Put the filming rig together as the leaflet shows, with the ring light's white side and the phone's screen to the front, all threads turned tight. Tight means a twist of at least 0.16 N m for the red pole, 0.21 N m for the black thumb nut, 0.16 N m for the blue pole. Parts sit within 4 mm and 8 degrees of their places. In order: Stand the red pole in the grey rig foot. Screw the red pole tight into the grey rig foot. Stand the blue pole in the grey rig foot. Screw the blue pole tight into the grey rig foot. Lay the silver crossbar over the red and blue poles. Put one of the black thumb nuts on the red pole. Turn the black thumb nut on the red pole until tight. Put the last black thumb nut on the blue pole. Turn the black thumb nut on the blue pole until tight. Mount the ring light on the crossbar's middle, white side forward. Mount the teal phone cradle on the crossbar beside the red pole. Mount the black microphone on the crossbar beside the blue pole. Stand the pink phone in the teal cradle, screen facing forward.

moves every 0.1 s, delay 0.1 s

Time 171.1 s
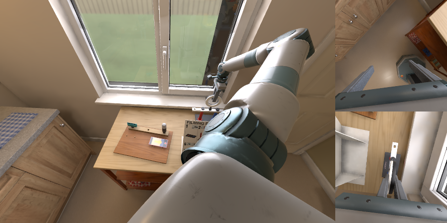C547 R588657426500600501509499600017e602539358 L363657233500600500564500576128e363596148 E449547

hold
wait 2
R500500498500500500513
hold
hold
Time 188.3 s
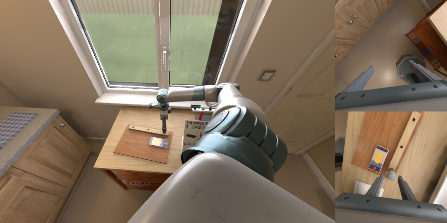C547 R492685390500600500496500600051e571597368 L363657233500600500565500576128e363596148 E449547

R501541499
R501529500
R500516499
hold
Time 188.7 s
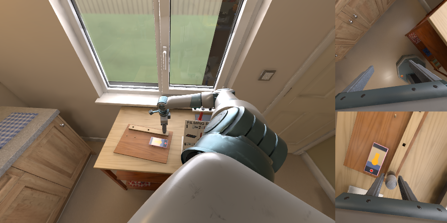C547 R492698390500600500496500600051e569603365 L363657233500600500565500576128e363596148 E449547

hold
hold
R501499499500500500460
R501499500500500500460
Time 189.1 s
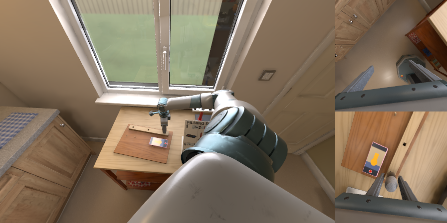C547 R492699389500600500496500600051e569603365 L363657233500600500565500576128e363596148 E449547

R501499500500500500460
R501499500500500500490
R501499500500500500490
R501499499500500500490
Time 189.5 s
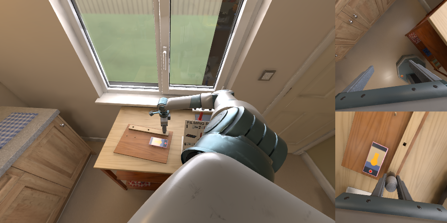C547 R492699389500600500496500600034e569603365 L363657233500600500564500576128e363596148 E449547

hold
hold
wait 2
R501488499
R501475500
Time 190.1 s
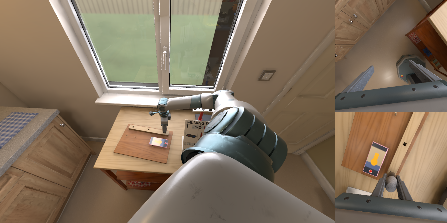C547 R492699389500600500496500600034e569603365 L363657233500600500565500576128e363596148 E449547

R506457501
R513445503
R526443507500499500500
R538446510
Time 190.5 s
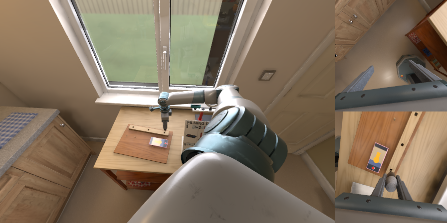C547 R496684390500600501496499600034e575593368 L363657233500600500565500576128e363596148 E449547

R547451512499498500500
R550453513
R550454513
R550454513500499500500
